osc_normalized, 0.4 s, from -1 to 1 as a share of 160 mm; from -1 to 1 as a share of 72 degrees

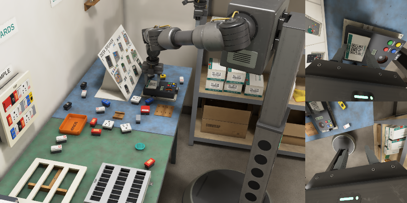R 399 -255 326, 0 0 -100, 27 -96 0, 52. L 545 -9 61, 0 0 -100, -96 -27 0, 57. Base. Camera -215 1427 1045, 38 -73 -56, -88 -47 2

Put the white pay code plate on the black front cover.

[0.000, 0.000, 0.000, 0.000, 0.000, 0.000, 0.06, 0.003, -0.002, -0.047, 0.000, 0.000, 0.000, 0.15, 0.000, 0.000, 0.000]
